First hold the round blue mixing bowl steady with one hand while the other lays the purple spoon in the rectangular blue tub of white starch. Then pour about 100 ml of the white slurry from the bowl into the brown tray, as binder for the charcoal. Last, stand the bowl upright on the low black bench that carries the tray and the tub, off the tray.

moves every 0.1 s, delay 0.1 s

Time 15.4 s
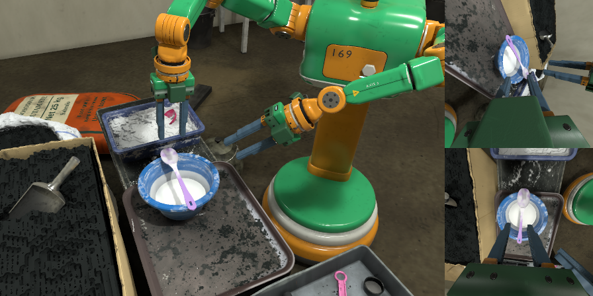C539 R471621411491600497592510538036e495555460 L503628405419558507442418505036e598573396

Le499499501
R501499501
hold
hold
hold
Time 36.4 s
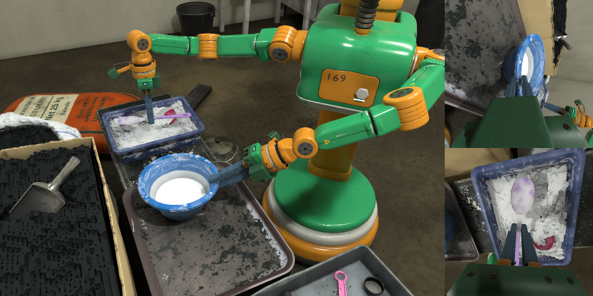C539 R446654472502599490482511598010e490608499 L493652405418557506443418505012e589597402

hold
hold
hold
hold
hold
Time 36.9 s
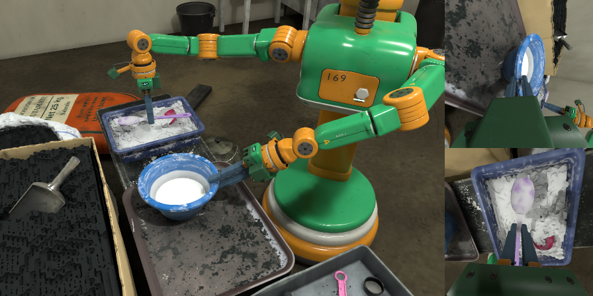C539 R446654472502599490482511598010e490608499 L493652405418557506443418505012e589597402

hold
hold
hold
hold
hold
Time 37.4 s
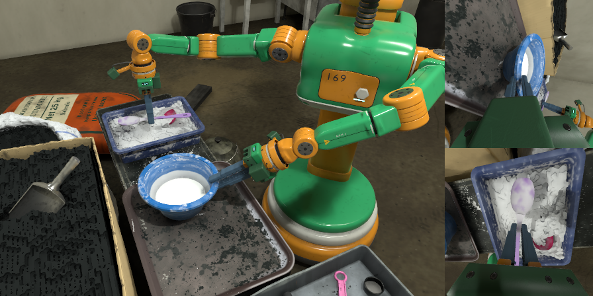C539 R446654472502599490482511598010e490608499 L493652405418557506443418505012e589597402

hold
hold
hold
hold
hold
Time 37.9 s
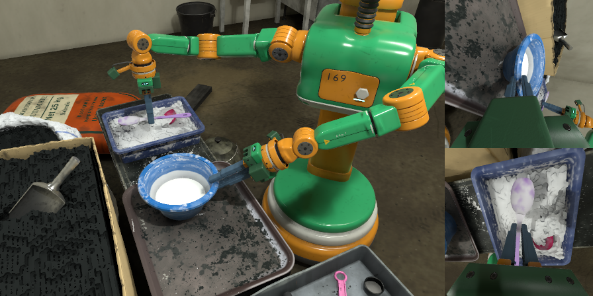C539 R446654472502599490482511598010e490608499 L493652405418557506443418505012e589597402

hold
hold
hold
hold
hold
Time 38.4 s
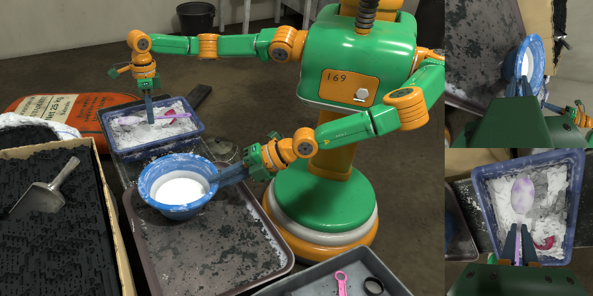C539 R446654472502599490482511598010e490608499 L493652405418557506443418505012e589597402

hold
hold
hold
hold
hold
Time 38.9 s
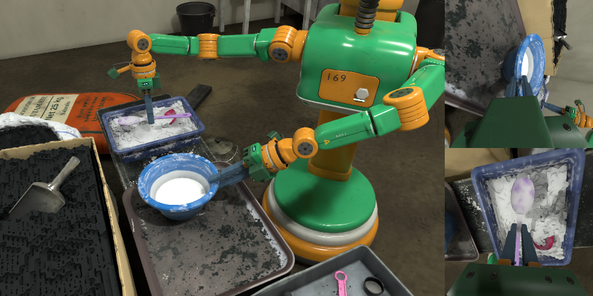C539 R446654472502599490482511598010e490608499 L493652405418557506443418505012e589597402

hold
hold
hold
hold
hold
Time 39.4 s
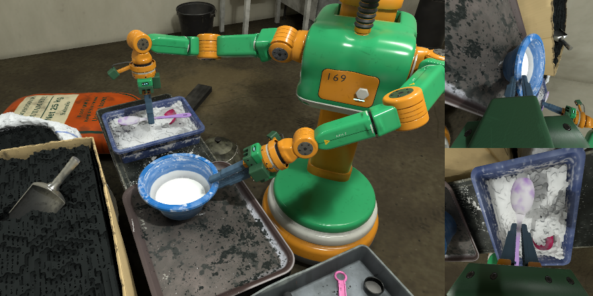C539 R446654472502599490482511598010e490608499 L493652405418557506443418505012e589597402

hold
hold
hold
hold
hold
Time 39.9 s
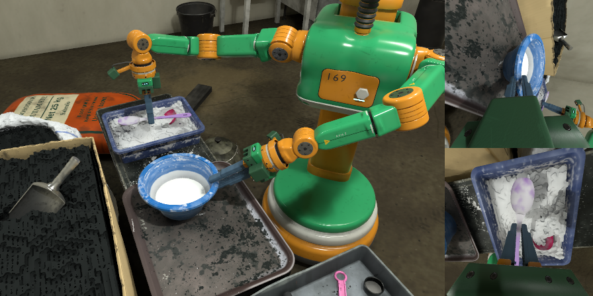C539 R446654472502599490482511598010e490608499 L493652405418557506443418505012e589597402

hold
R501506500
R502513500
R501520501
R501524501
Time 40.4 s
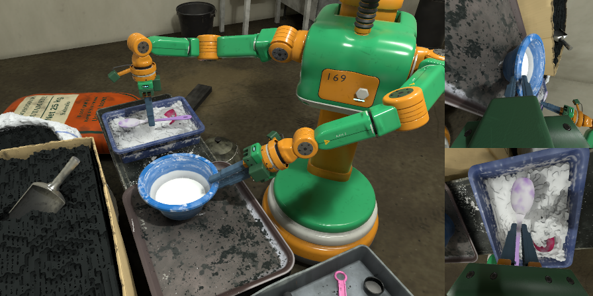C539 R446658472502599490481511598010e490610499 L493652405418557506443418505012e589597402

R501522501
R501516501500500501516
R501508501
hold
hold
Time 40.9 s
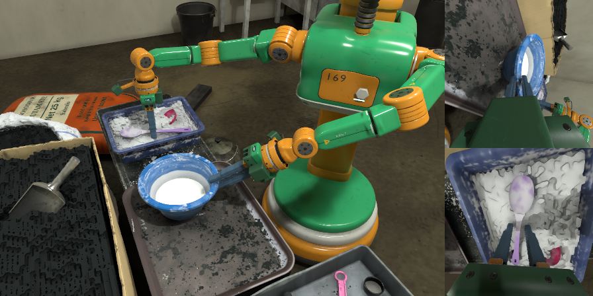C539 R446667472502599490482510598026e491613500 L493652405418557506443418505012e589597402

hold
hold
hold
hold
hold
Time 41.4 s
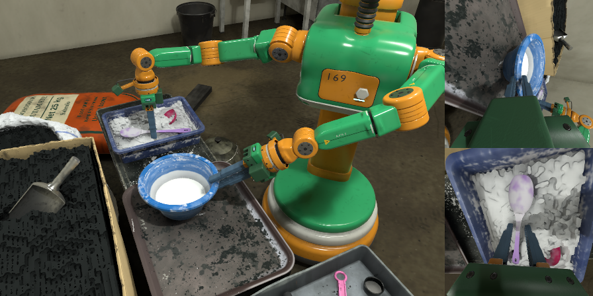C539 R446667472502599490482510598026e491613500 L493652405418557506443418505012e589597402

hold
R501492500
R500484500
R501472499
R504465498500499500508
